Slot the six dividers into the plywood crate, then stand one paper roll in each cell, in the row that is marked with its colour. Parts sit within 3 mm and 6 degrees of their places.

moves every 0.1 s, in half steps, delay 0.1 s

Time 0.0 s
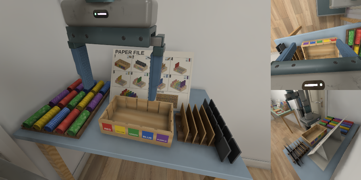C532 R493529295500600500404500530110e418464250

hold
R500494500
R500482500e500482500
R500466500e500464500
R500452500e500452500
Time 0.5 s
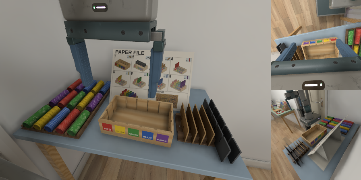C532 R493525295500600500404500529110e418461250

R500444500e500454500
R500444500e500456500
R500452500e500456500
R500460500e500456500
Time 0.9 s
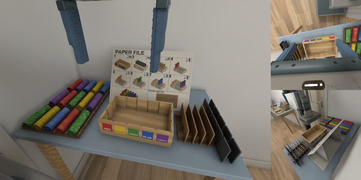C532 R493513295500600500404500529110e418452250

R500462500e500456500
R500468500e501456502
R500482500e501470502
hold
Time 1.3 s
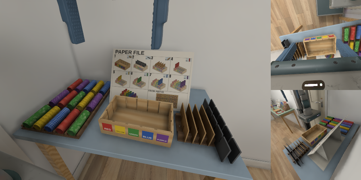C532 R493508295500600499404500529110e418443250

hold
hold
hold
hold
R510506505500500500460
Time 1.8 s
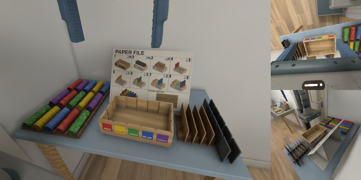C532 R493508295500600500404500529110e418443250

R521516509500500500460
R541534517500500500460
R561548525500500500460
R581566533500498500460
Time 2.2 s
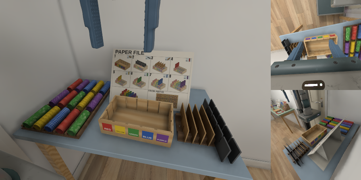C532 R499513297500600500404500529046e424442259

R595576540500496500487
R602582542
R605584542500496497500
R605584542500496497500
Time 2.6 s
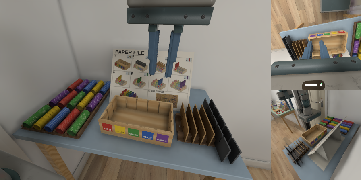C532 R518528305499600499404499527018e441445282

R606584544502494499500
R606584544
R605584542502496499500
R603584543500496497500
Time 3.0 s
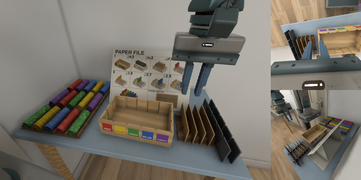C532 R541547315499600499403499524018e461457299

R603584543502496499500
R604584545502496499500
R603584543502496499500
R603584543502496499500
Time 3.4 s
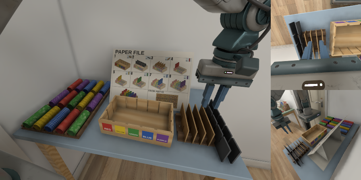C532 R560562322499600499402499521018e482476308

R600582543502496499500
R591572538
R575560533502498499500
R552540524
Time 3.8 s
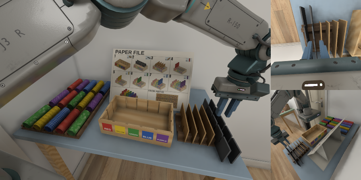C532 R579577330499600499402499519018e498500309

R533526514
R516510507
hold
hold
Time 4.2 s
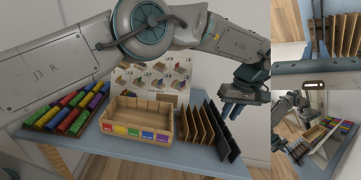C532 R585582332499600499402499518018e502508308

hold
hold
R500502503
R501508507
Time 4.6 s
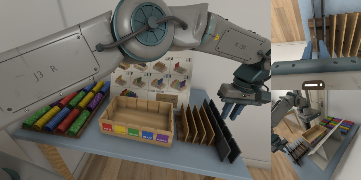C532 R585582333500600500402500519018e502508309

R502516514
R502524517
R500532516
R502534511
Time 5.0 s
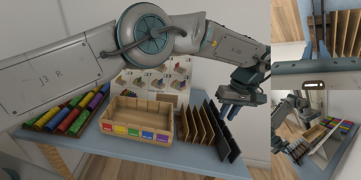C532 R585588336500600500402500518018e503512309

R501532504
R500528500
R500520500
R500514500
